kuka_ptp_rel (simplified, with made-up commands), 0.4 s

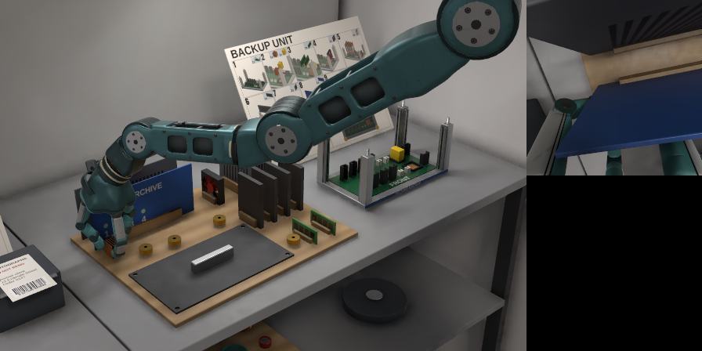R joints -3 46 40 13 -44 155, 693 36 31, 8 -5 -100, -94 -34 -6, 28, tips 0 -20 151, 20 11 151, -21 12 151. Torso joints 686. Base. Camera -21 1080 816, 32 -83 -46, -93 -36 -1

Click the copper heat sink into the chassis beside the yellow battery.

PTP_REL {A1 -0.57, A2 -3.34, A3 12.77, A4 -2.13, A5 -9.11, A6 3.23}
GRIP(12.9)
